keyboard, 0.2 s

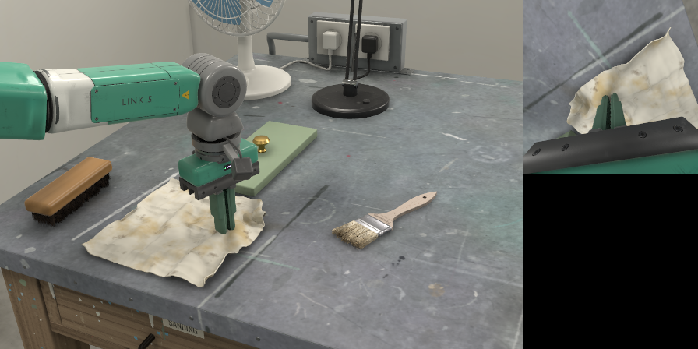R -84 536 848, 0 100 2, -77 1 -64, 3. Base. Camera 563, -2 47 88, 100 5 0

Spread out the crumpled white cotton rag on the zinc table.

> d2 f12 w1 z3
